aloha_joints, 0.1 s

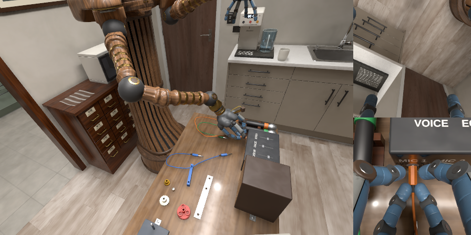R joints 37 72 -115 95 24 -49 -149, 809 -87 58, 64 16 -75, -34 -82 -47, 25, tips 0 -27 179, 27 0 179, 0 18 183, -15 2 182. L joints -16 108 74 113 -112 -97 -10, 469 568 528, 0 0 -100, 0 -100 0, 195, tips 0 110 179, 110 0 179, 0 -110 179, -110 0 179. Torso joints 421. Base. Camera 985 -786 754, -53 56 -63, 77 63 -10
[-0.285, 1.879, 1.294, 1.964, -1.962, -1.695, -0.175, 1.00, 0.000, 0.110, 0.179, 0.110, 0.000, 0.179, 0.000, -0.110, 0.179, -0.110, 0.000, 0.179, 0.644, 1.251, -2.007, 1.653, 0.421, -0.851, -2.600, 0.13, 0.000, -0.027, 0.179, 0.027, 0.000, 0.179, 0.000, 0.018, 0.183, -0.015, 0.002, 0.182, 0.421, 0.000, 0.000, 0.000]

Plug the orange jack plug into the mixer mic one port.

[-0.285, 1.879, 1.295, 1.963, -1.962, -1.695, -0.175, 1.00, 0.000, 0.110, 0.179, 0.110, 0.000, 0.179, 0.000, -0.110, 0.179, -0.110, 0.000, 0.179, 0.633, 1.249, -2.000, 1.629, 0.418, -0.839, -2.601, 0.05, 0.000, -0.027, 0.179, 0.027, 0.000, 0.179, -0.002, 0.007, 0.178, -0.005, 0.003, 0.177, 0.421, 0.000, 0.000, 0.000]
